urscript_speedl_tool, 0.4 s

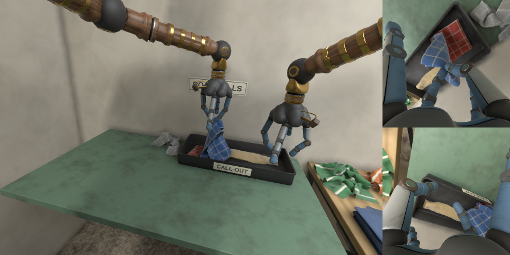R 360 316 641, 0 100 0, -82 0 57, 58, tips 0 -39 179, 146 0 158, 0 39 179, -146 0 158. L 117 269 818, 0 100 1, -97 0 25, 0, tips 0 10 179, 126 0 173, 0 -9 179, -115 0 177. Base. Camera 485, 2 36 93, 100 -6 0

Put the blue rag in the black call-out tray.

speedl(in_tool([0.000, 0.000, 0.000, 0.00, 0.00, 0.00]), a=5) # right
rq_move(180) # right
set_thumb([0.000, 0.000, 0.000]) # right
set_index([0.000, 0.000, 0.000]) # right
set_middle([0.000, 0.000, 0.000]) # right
set_ring([0.000, 0.000, 0.000]) # right
speedl(in_tool([-0.001, 0.078, 0.053, 0.00, 0.00, 0.00]), a=5) # left
rq_move(255) # left
set_thumb([0.000, 0.000, 0.000]) # left
set_index([0.000, 0.000, 0.000]) # left
set_middle([0.000, 0.000, 0.000]) # left
set_ring([0.000, 0.000, 0.000]) # left
set_base([0.000, 0.000, 0.000])
